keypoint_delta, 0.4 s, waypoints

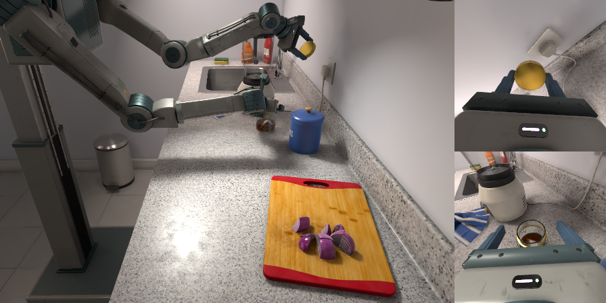R 151 435 1124, 32 41 85, 94 0 -35, 110. L 300 241 1228, 75 57 34, -34 77 -54, 63. Camera 529, 0 49 87, 100 0 0

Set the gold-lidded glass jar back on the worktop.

R500574500508437518508436516 L500500500504493505497508495
